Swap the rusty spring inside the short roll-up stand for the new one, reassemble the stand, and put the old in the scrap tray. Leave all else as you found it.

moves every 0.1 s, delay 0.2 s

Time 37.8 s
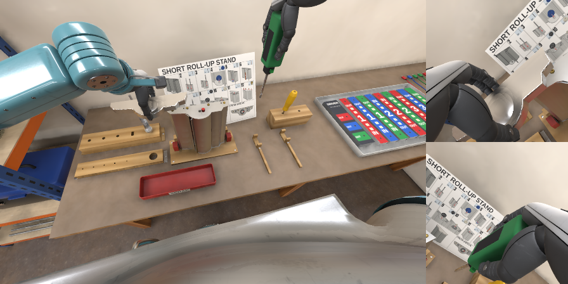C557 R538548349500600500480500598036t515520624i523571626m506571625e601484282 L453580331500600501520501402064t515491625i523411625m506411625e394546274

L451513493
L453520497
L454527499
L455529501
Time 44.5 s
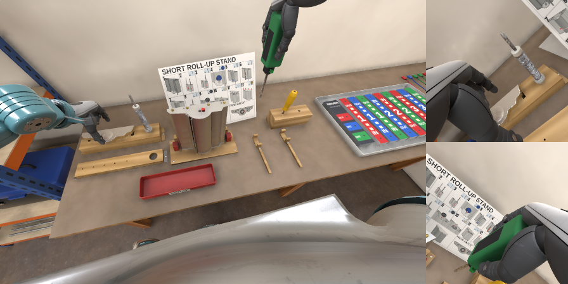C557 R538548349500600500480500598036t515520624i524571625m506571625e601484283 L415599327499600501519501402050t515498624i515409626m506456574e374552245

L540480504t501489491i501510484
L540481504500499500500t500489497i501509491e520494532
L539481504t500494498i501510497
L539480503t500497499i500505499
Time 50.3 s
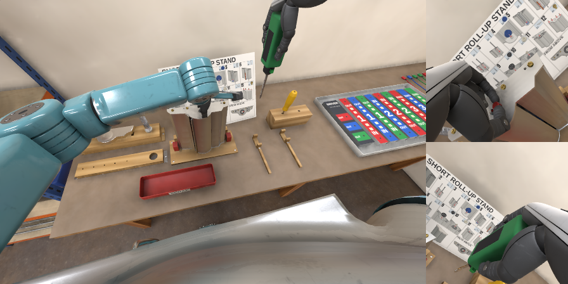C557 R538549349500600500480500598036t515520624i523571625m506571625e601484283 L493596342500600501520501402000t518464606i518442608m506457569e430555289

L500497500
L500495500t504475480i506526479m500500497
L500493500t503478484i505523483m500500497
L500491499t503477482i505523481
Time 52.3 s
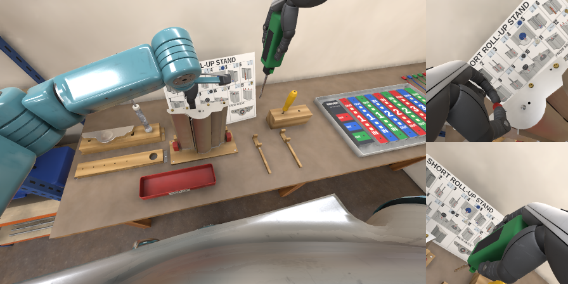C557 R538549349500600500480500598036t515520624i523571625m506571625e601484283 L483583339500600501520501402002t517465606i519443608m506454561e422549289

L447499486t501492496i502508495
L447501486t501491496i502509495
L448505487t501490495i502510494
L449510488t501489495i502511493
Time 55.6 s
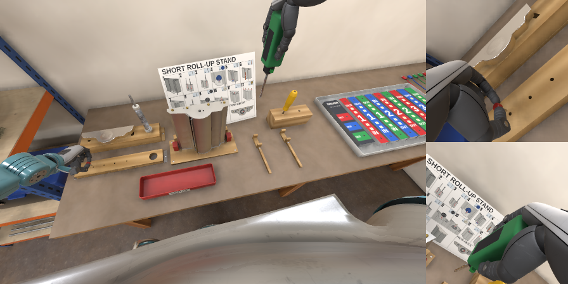C557 R538548349500600500480500598036t515520624i523571625m506571625e601484282 L377645317499600500520500402001t517465607i518443608m506455562e373561230

L500504500
L500503500
L500502500
hold
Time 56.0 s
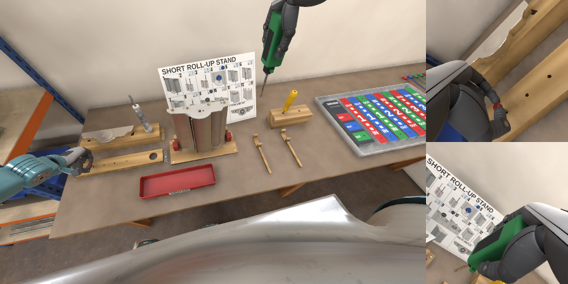C557 R538548349500600500480500598036t515520624i523571625m506571625e601484282 L377647316499600500520500402001t517465607i518443608m506455562e373562230

Lt500494497i501507496
Lt501493497
Lt501492496i502508495
Lt501491496i502509494
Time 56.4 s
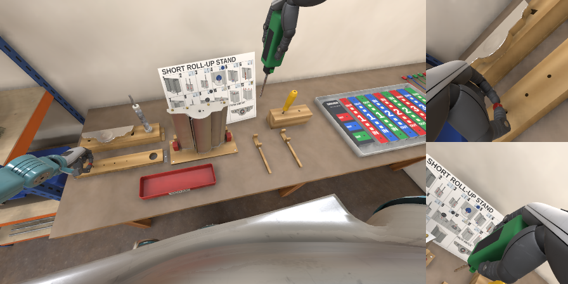C557 R538548349500600500480500598036t515520624i523571625m506571625e601484282 L377647317499600500520500402001t517465607i518443608m506455562e373562230

L500498500t501490495i502510494
L500495500
L500493500
L499493500t501493497i502508496
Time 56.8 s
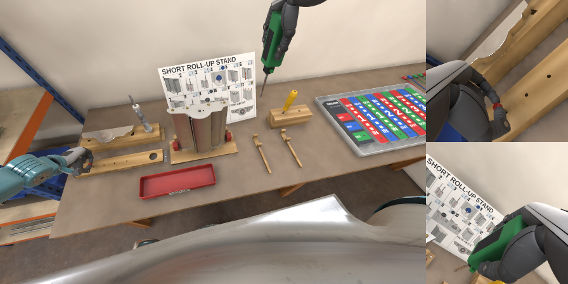C557 R538548349500600500480500598036t515520624i523571625m506571625e601484282 L377646316499600500520500402001t517465607i518443608m506455562e373562230

L499494500t501495498i501505497
L500495500
hold
hold
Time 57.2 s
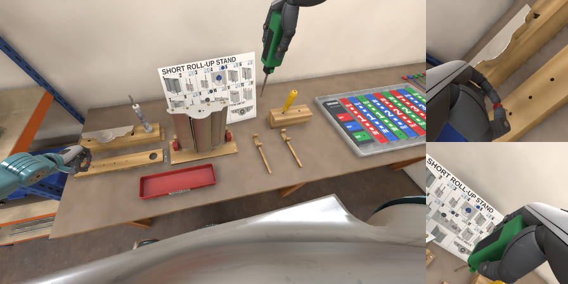C557 R538548349500600500480500598036t515520624i523571625m506571625e601484282 L377644316499600500521500402001t517465607i519443608m506455562e373560229

hold
L499503499i501506496
L498506498
L499507498
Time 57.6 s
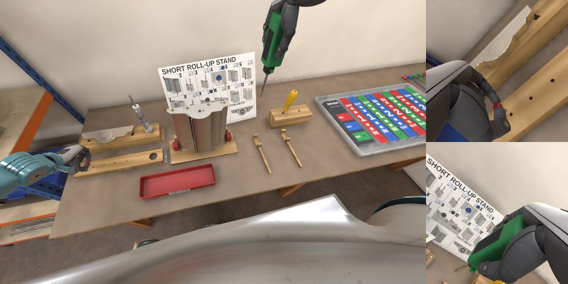C557 R538548349500600500480500598036t515520624i523571625m506571625e601484282 L377643316499600500521500402001t517465607i518443608m506455562e372560229

L500505499t500494497
L500504500i501507496
L500504500
Rt501530492i499483495 L500504500t501493497
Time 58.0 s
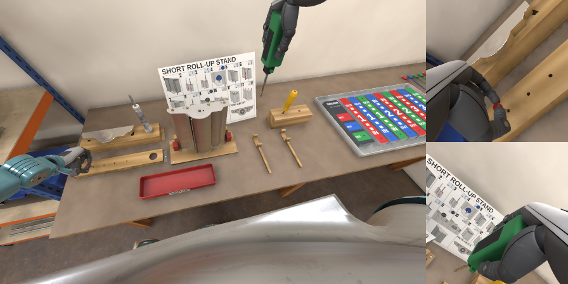C557 R538548349500600500480500598036t515520624i523571625m506571625e601484282 L376646316499600500520500402001t517465607i518443608m506455562e373561229

L500503500
hold
hold
hold
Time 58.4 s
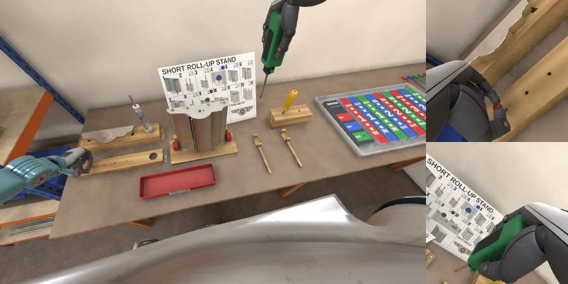C557 R538548349500600500480500598036t515520624i524571625m506571625e601484282 L376647316499600500520500402001t517465607i518443608m506455562e373562230

L500503500
L500506500
Rt503531491 L500507500
L500506500
L500504500
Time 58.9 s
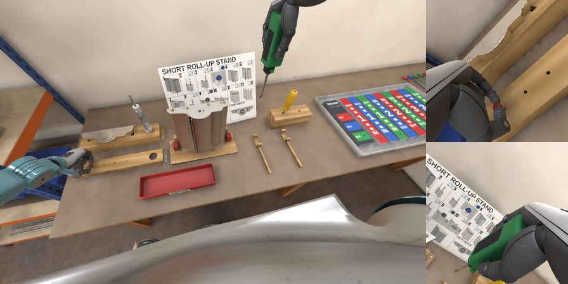C557 R538548349500600500480500598036t515520624i524570625m506571625e601484282 L377649316499600500520500402001t517465607i518443608m506455562e374563230

L499503500
hold
hold
hold
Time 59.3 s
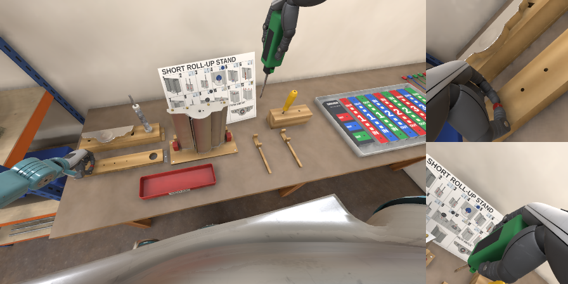C557 R538548349500600500480500598036t515520624i524571625m506571625e601484282 L377651316499600500520500402001t517465607i518443608m506455562e374564231

Lt501496499i501504498
Lt499500500i500501500
Lt500501500i500499500
Lt500502500i500498500
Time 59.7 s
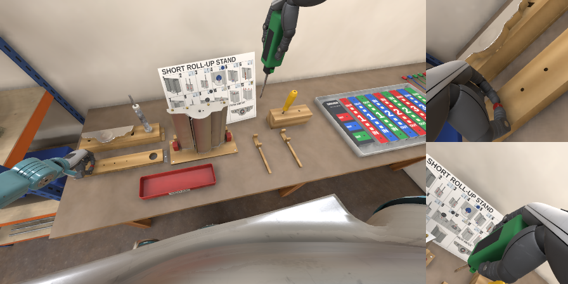C557 R538548349500600500480500598036t515520624i524571625m506571625e601484282 L376651316499600500520500402002t518465607i518443608m506455562e374564231

Lt500503500i500497500
Lt500503501i500497500
Lt500507500i499492500m500501504
L501500500t500504500m500502507
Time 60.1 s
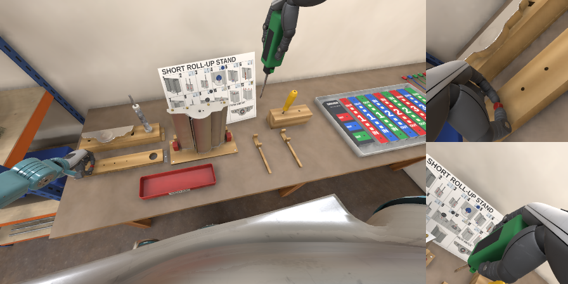C557 R538548349500600500480500598036t515520624i524571625m506571625e601484282 L376651316499600500521500402005t518468607i518441608m506455562e374564231

Lt500502499m500501508
Lm500500507
R504499497t504531491 L500497500m500500505
R513499492e518511495 L500491500
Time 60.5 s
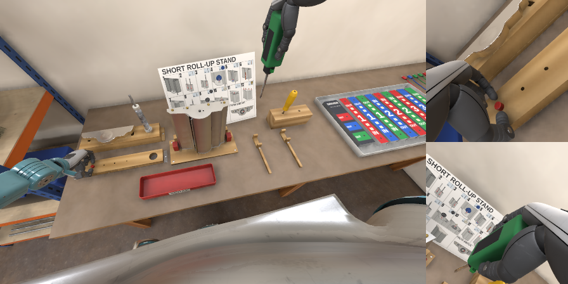C557 R538548349500600500480500598036t515520624i524571625m506571625e601484282 L376651316499600500520500402013t517473607i518434608m506457569e374564231

R525498486e531521489 L501483500
R536498480 L503476500m500500501
R541498476 L505471500
R541498474 L509467501
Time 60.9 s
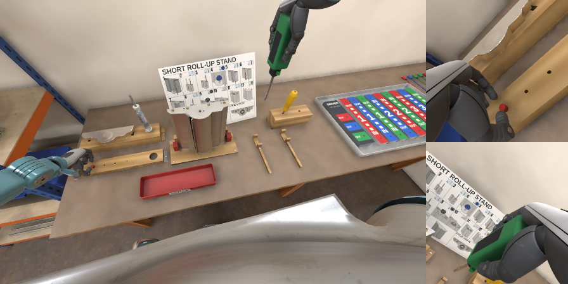C557 R544548346500600500480500598036t516520624i524571625m506571625e609488280 L377647316499600500521500402013t518473606i517433608m506457574e373562230

R540498475 L513466502e495484496
R538499478 L516466502
R535499480 L517469502
R529499482e508591519 L513477502
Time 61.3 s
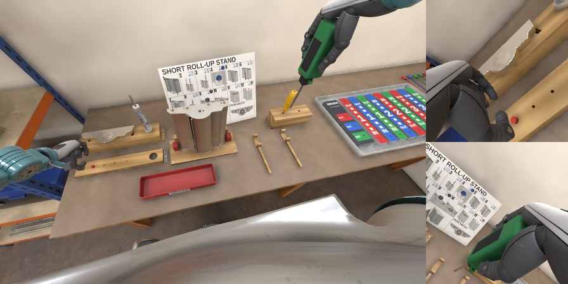C557 R561548336499600500480500598036t516520624i524571625m506571625e626506268 L380634317499600501521501402013t518473606i517433608m506457574e371556227

R525499484e494582526 L508485501
R525500485e491556514 L506489501
R525499485e495532501 L504492501
R524498486e498521496
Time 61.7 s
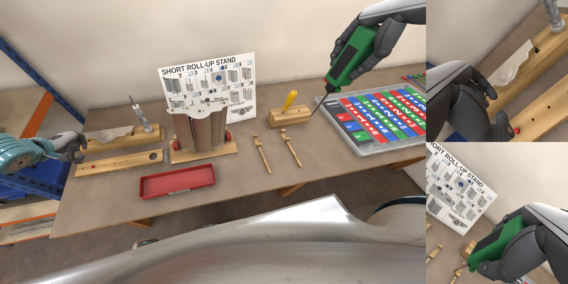C557 R574547328499600501479499598036t516520624i524571625m506571625e630543274 L386623317499600500521500402013t518473606i517433608m506457574e370553226

R516499491e500510495
R507499496e501503497
Re501497499
L500500499
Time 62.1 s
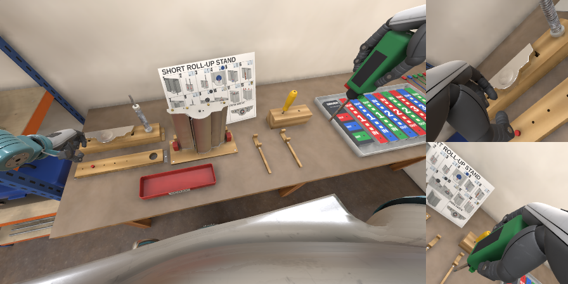C557 R583547323499600500480500598036t516520624i524571625m506571625e628554274 L387621318499600500521500402013t518473606i517433608m506457574e370552227

hold
hold
Re498503504
hold
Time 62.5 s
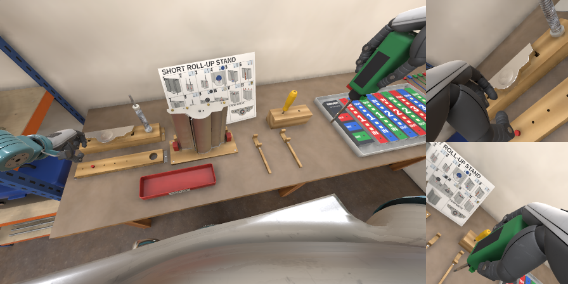C557 R584547322500600500480500598036t516520624i524571625m506571625e628554273 L387621317499600500520500402013t518473606i517433608m506457574e370552227

hold
hold
R500510504500497500500e498511498 L503494501501500497500t499505500i499496499
R502523508500493500500e496522492 L507488502501500494500t499510500i499490499
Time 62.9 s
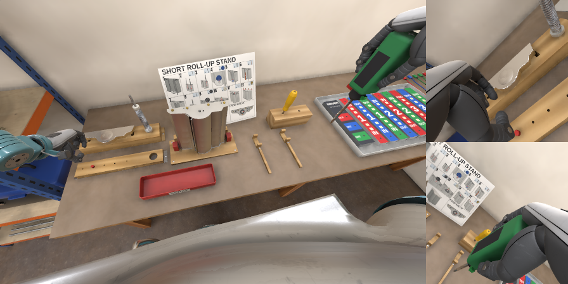C557 R584547322500600500480500598036t516520624i524571625m506571625e627555274 L387621317499600500520500402013t518473606i517433608m506457574e370552227

R504537513500489500500e496529483 L512481503502500491500t497515506i498485506
R505546517500487500500e498528475 L515475503502500489500t498515513i498483515
R505550518500486500500e495528476 L516473503502500488500t499514516i499488516
R505551519501486500500e491528481 L518474504503500488500t502510511
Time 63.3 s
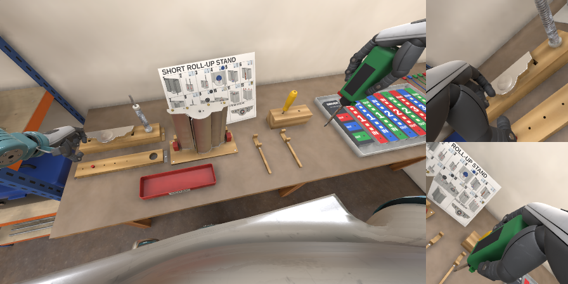C557 R585557326500600500471500596036t516520624i524571625m506571625e626563271 L390616318507600502521501402027t516482608i516424609m506457574e369551226

R504551519501485500500 L519477504502500489500t500505505i500497503
R502549519501486500500 L521479505502500490500t500502502i500498501
R494539522501488500500 L524481507502500490500
R483527526500490500500 L525483507502500491500t500501500
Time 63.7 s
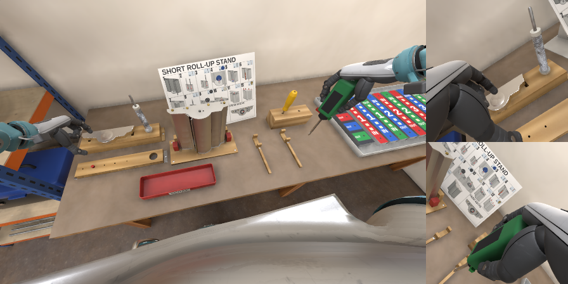C557 R587579334500600500451500587036t516520624i524571625m506571625e623575262 L398605320524597505521500402048t516497624i515410625m506457574e369548225

R470513531500492500500 L525484507502500492500
R460502533501494500500e490493539 L526484507502500491500
R457493530501496500500e483497542 L525484508502500491500
R458487526 L525484508502501492500
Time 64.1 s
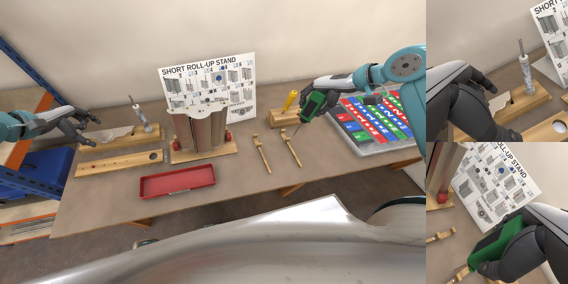C557 R580593345500600499438500578036t516520624i524571625m506571625e620575268 L410597323537593508521500402050t516498625i515409625m506457574e369548227

R460477518 L526483507501501492500
R463467509501502500500 L526483507501500491500
R465459501501504500500 L526484507502500491500e503500512
R467455496501505501500 L526484507502500491500
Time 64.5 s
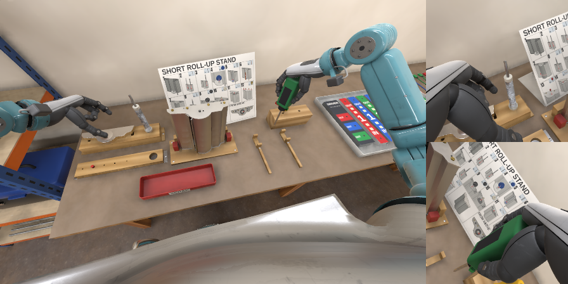C557 R562588356500600499435501576036t516520624i524571625m506571625e612574285 L421590327548587510520500402050t516498624i515409625m506457574e370549232

R468453495500505501500 L526483507502500492500
R468453494500505501500e477477532 L526484507502500492500
R468453494500505500500e483466530 L525484507502500491500
R467455494500505500500e487458526 L525484507502500491500
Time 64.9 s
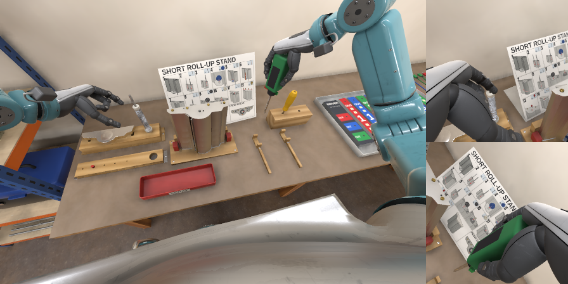C557 R548570355500600500440500580036t516520624i524571625m506571625e603568299 L433583330559580512520500402050t516498624i515409625m506457574e371550238

R466463494500506500500e488459521 L526483507502500492500
R463473494501507501500e486463517 L526483507502500492500
R459486493501507501500e484469514 L526484507502500491500
R457495492501508501500e477477514 L526484507502500491500
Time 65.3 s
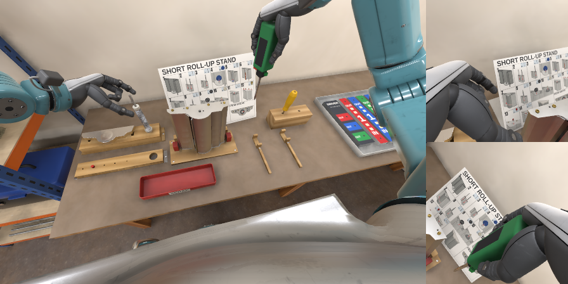C557 R534552353500600500447500585036t516520624i524571625m506571625e596552311 L445575333568571514520500402050t516498624i515409625m506457574e374552244

R456499491501509501500e471482514 L526484507502500492500
R455501491501509501500e468482513 L526484508502500492500
R455500491501508501500e467479511 L526484508502500491500
R455500491501508501500e465476509 L525485507502500491500
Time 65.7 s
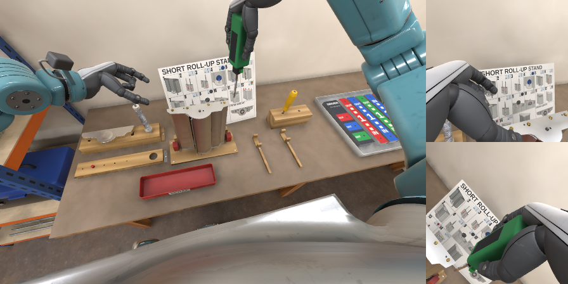C557 R515549349500600501458499591036t516520624i524571625m506571625e586541317 L457568336577562516520500402050t516498624i515409625m506457574e377554250

R455500491501508501500e465474506 L520487505501499493500
R457500491501508501500e464473503 L514491504501499495500
R466499493501507500500e468480501 L508495502
R475500495501505500500
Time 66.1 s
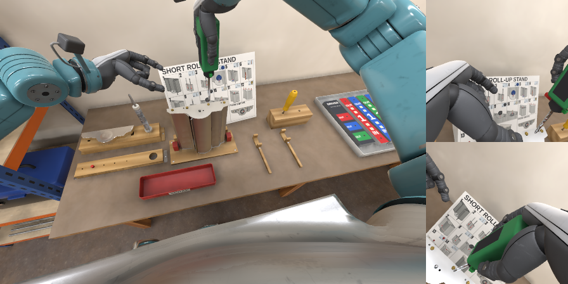C557 R496550346500600503470497595036t516520624i524571625m506571625e571531321 L467561339584552518521500402050t516498624i515409625m506457574e382557257

R487499497
hold
hold
hold
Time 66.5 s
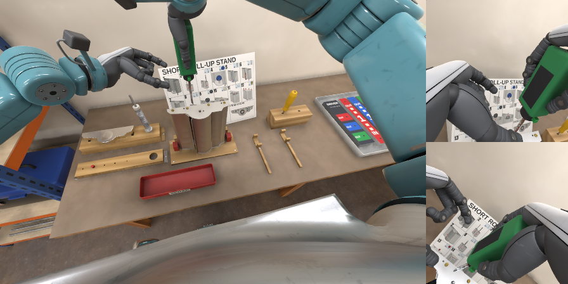C557 R484550343500600504477496597036t516520624i524571625m506571625e560526321 L469560340585550518521500402050t516498624i515409625m506457574e384557258

L507501501
L515503503
L525504504
L529505504
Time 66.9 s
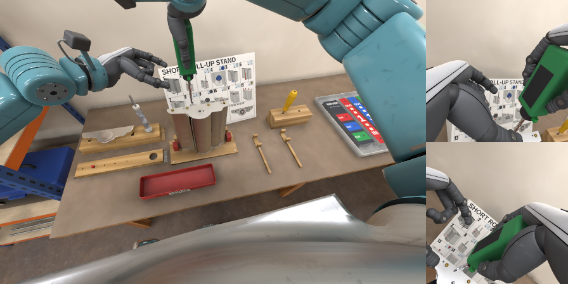C557 R484550343500600504477496597036t516520624i524571625m506571625e560526321 L470560340585550518521500402050t516498624i515409625m506457574e384558259

R500499500 L525504501501499500500
L518502497
L510500493
L504500492
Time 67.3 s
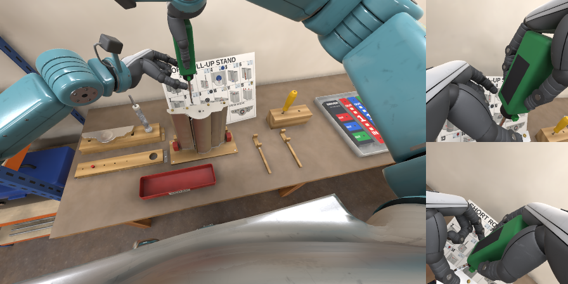C557 R484550344500600504477496597036t516520624i524571625m506571625e560526321 L481562342584550519521500402050t516498624i515409625m506457574e391562266

L502500492
L502500493
Li501505501
hold
